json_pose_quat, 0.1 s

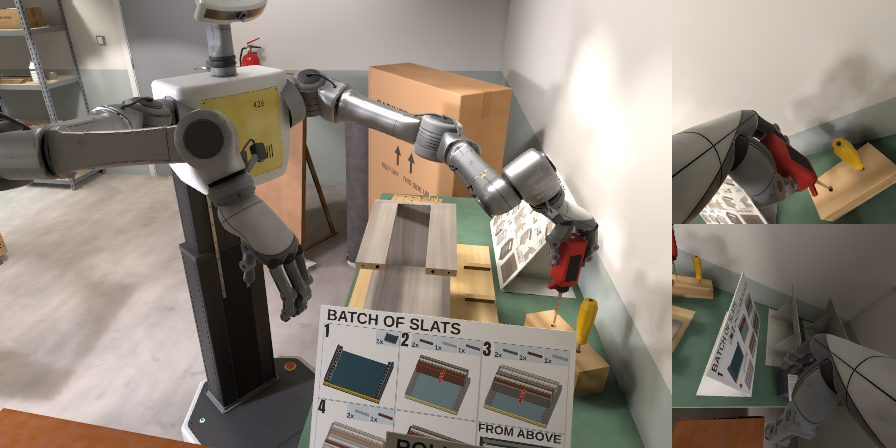R 651 -288 1108, -18 0 -98, 97 17 -17, 79, tips 11 3 134, 24 99 136, 7 98 136, -11 100 132. L 829 313 981, -5 8 -100, -51 -86 -4, 35, tips 15 -26 133, 29 -77 136, 8 -78 136, -11 -67 131. Base. Camera 1158 -597 1509, -68 58 -45, 66 75 -3
{"right": {"position": [0.651, -0.288, 1.108], "rotation": [0.070, -0.642, -0.762, 0.056], "gripper": 0.079, "thumb": [0.011, 0.003, 0.134], "index": [0.024, 0.099, 0.136], "middle": [0.007, 0.098, 0.136], "ring": [-0.011, 0.100, 0.132]}, "left": {"position": [0.829, 0.313, 0.981], "rotation": [0.033, -0.963, 0.264, 0.036], "gripper": 0.035, "thumb": [0.015, -0.026, 0.133], "index": [0.029, -0.077, 0.136], "middle": [0.008, -0.078, 0.136], "ring": [-0.011, -0.067, 0.131]}, "base": [0.000, 0.000, 0.000]}

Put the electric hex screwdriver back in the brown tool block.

{"right": {"position": [0.651, -0.288, 1.109], "index": [0.025, 0.099, 0.136], "ring": [-0.011, 0.101, 0.132]}, "left": {"position": [0.829, 0.313, 0.976], "rotation": [0.037, -0.963, 0.263, 0.032], "gripper": 0.020, "thumb": [0.015, -0.076, 0.109], "index": [0.022, -0.045, 0.124], "middle": [0.007, -0.059, 0.129], "ring": [-0.011, -0.065, 0.130]}}
